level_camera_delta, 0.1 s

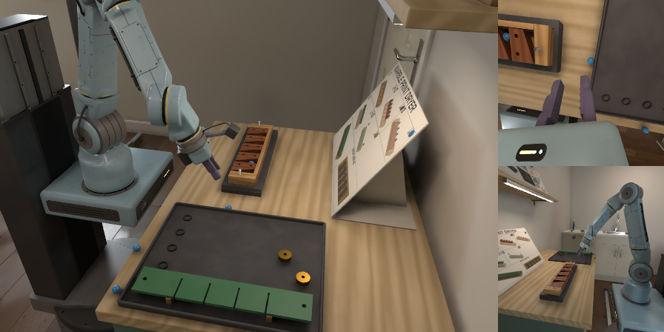R -67 476 735, 47 88 7, 13 1 -99, 27. Base. Camera 575, 1 53 85, 100 -2 0

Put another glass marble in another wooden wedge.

R467500446499507499500 B500500500
